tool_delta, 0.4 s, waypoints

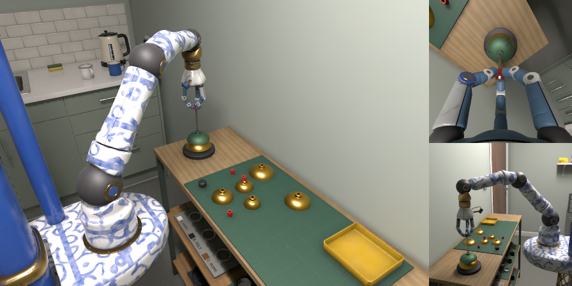R -88 488 1123, 1 100 2, -73 0 68, 11, tips 0 -14 147, 11 5 146, -13 8 146. Base. Camera 706, -1 51 86, 100 3 0

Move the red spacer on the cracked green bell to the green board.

R522466460500501500489t500506497i493496496m507494496 B500500500
